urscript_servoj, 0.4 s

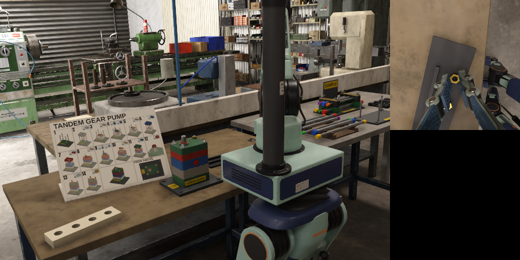R joints 44 41 4 120 -9 19 -139, 341 -267 31, 0 0 -100, -96 -27 0, 17. Torso joints 426. Base. Camera -723 800 608, 80 -54 -27, -57 -82 -5
servoj([0.7745, 0.7171, 0.0761, 2.0917, -0.1574, 0.3362, -2.4177])
rq_move(224)
set_torso([0.426])
set_base([0.000, 0.000, 0.0000])

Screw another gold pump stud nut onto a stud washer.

servoj([0.7863, 0.6514, 0.0938, 2.1078, -0.1560, 0.3860, -2.4207])
rq_move(232)
